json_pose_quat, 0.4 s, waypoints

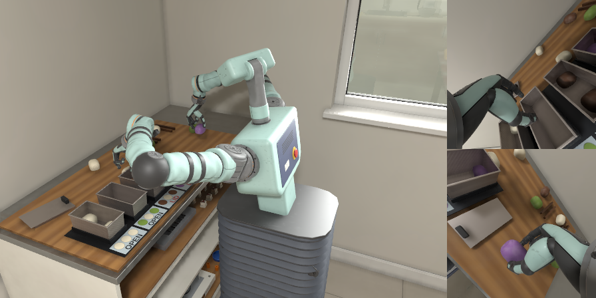R 421 -209 146, -42 -4 -90, 90 9 -43, 22, tips 13 15 104, 13 63 105, 5 37 56. L 461 270 185, 0 0 -100, -100 0 0, 26, tips 13 -13 105, 12 -65 105, 6 -37 62. Base. Camera -314 1148 849, 37 -80 -47, -91 -41 -1
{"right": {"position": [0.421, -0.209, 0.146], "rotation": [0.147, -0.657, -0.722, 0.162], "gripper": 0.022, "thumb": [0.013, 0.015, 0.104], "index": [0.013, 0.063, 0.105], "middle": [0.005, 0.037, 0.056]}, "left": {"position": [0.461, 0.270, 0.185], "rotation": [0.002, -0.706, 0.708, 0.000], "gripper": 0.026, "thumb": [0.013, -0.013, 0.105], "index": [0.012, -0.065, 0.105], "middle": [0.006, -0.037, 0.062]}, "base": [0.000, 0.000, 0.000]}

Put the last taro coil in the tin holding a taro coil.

{"right": {"position": [0.443, -0.063, 0.145], "rotation": [0.153, -0.677, -0.702, 0.159], "gripper": 0.007, "thumb": [0.013, 0.020, 0.103], "index": [0.013, 0.058, 0.105]}, "left": {"position": [0.461, 0.271, 0.185], "rotation": [0.001, -0.706, 0.709, -0.001], "gripper": 0.025, "thumb": [0.013, -0.012, 0.105], "index": [0.012, -0.064, 0.105]}}
